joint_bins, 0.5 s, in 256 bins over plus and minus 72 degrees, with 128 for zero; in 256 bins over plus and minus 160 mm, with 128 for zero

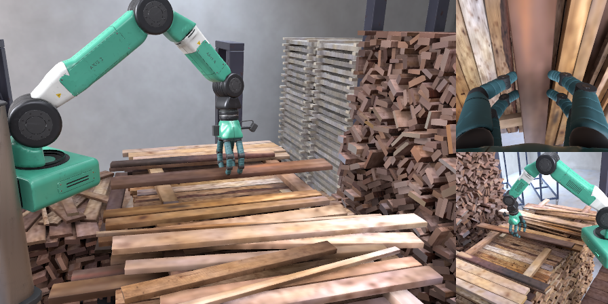R joints 33 45 93 -12 45 109, 481 -315 121, -11 -11 -99, -66 -73 15, 48, tips 18 -30 146, 18 34 147, -18 34 147, -18 -30 146. Torso joints 861. Camera -522 -881 542, 83 47 -31, 50 -86 2

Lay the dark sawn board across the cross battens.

105 139 114 123 138 157 68 128 128 128 128 128 128 128 128 128 128 128 128 128
